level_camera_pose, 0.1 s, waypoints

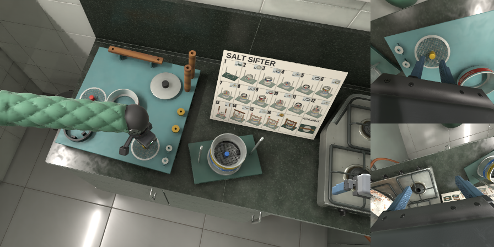R 465 784 109, 0 100 0, -97 0 24, 110. L -151 985 329, 0 100 0, -76 0 65, 36. Camera 1088, 0 93 38, 100 0 0
R616696277500600500403500524110 L462746332500600500424500565036

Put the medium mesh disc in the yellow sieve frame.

L462755332
